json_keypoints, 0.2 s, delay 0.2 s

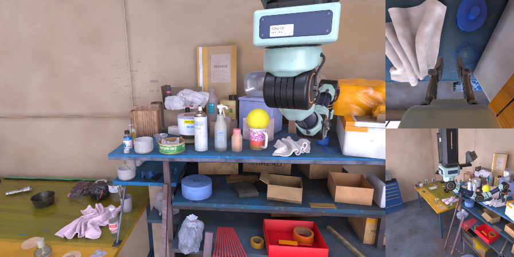R 612 -160 1353, 19 5 -98, 20 -98 -1, 28. Base. Camera -737 12 1703, 91 33 -24, 33 -94 -4
{"arm": {"points": [589.5, -165.1, 1471.3, 607.1, -135.8, 1353.7, 616.6, -183.2, 1353.3]}, "base": [0.0, 0.0, 0.000]}

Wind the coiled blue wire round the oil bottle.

{"arm": {"points": [598.5, -182.3, 1426.3, 602.6, -156.7, 1306.7, 612.2, -204.0, 1306.6]}, "base": [0.0, 0.3, 0.000]}
